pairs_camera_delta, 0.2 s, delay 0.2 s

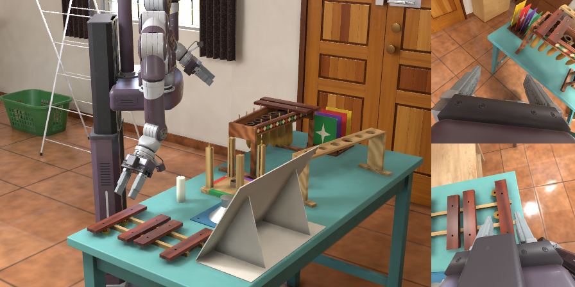R -285 156 2117, -40 88 -25, -80 -20 56, 48. L -23 -277 2877, 76 64 15, -6 29 -96, 94. Base. Camera 926, 0 -95 -32

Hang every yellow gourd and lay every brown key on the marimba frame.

R: position x=-3 y=+6 z=-2 rotation rx=+0.0 ry=+0.0 rz=-0.1 | L: position x=+0 y=+0 z=+0 rotation rx=-0.1 ry=+0.0 rz=+0.0 | base forward=+0 left=+0 turn_left=+0.0
